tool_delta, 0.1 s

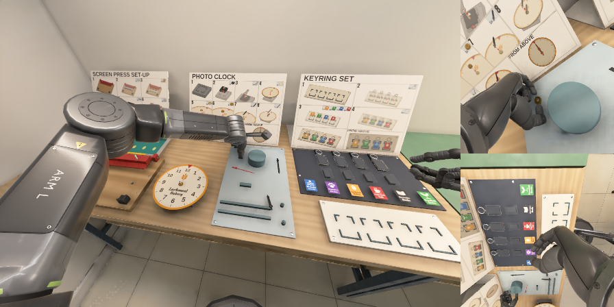R 441 282 252, -56 50 66, 33 87 -38, 10, tips 15 35 124, 23 59 125, 6 59 125, -10 41 66, -22 39 60. L 36 453 498, 1 100 3, -17 3 -99, 14, tips 17 -26 106, 18 -67 108, 6 -44 74, -10 -40 66, -22 -39 59. Base. Head 10 32. Camera 1255, -2 67 74, 100 3 0

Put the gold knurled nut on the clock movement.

R500500500500500500499t500500500i500500500m500500500r500500500l500500500 L500500501500500500493t500495500i500505500m500500499r500499499l500500500 B500500500 E500500
